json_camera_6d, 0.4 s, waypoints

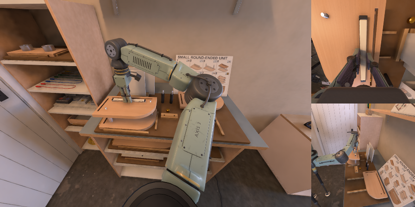R -151 -29 570, 1 77 64, 9 -64 76, 16. Base. Head 5 40. Camera 489, 0 -77 -64
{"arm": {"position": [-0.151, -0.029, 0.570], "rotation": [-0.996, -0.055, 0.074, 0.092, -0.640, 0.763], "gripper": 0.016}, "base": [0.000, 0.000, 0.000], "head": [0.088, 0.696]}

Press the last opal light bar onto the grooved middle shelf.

{"arm": {"position": [-0.151, -0.020, 0.577], "rotation": [-0.997, -0.055, 0.061, 0.082, -0.637, 0.767], "gripper": 0.000}, "base": [-0.001, 0.000, 0.000], "head": [0.087, 0.696]}
